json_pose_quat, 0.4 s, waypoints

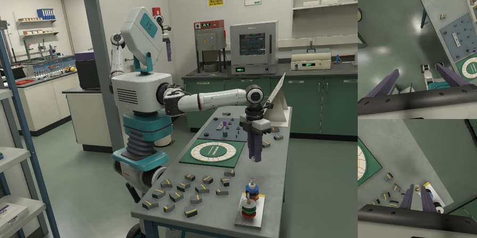R 0 -707 977, 0 0 -100, -37 -93 0, 25. L 437 243 1277, 0 0 -100, 0 -100 0, 128. Base. Camera -918 -1236 1519, 66 67 -32, 69 -72 -10
{"right": {"position": [0.000, -0.707, 0.977], "rotation": [0.002, -0.982, 0.187, 0.000], "gripper": 0.025}, "left": {"position": [0.437, 0.243, 1.277], "rotation": [0.000, 1.000, 0.000, 0.000], "gripper": 0.128}, "base": [0.000, 0.000, 0.000]}

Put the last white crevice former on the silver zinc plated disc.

{"right": {"position": [-0.149, -0.772, 0.971], "rotation": [-0.001, -0.983, 0.186, 0.002], "gripper": 0.020}}
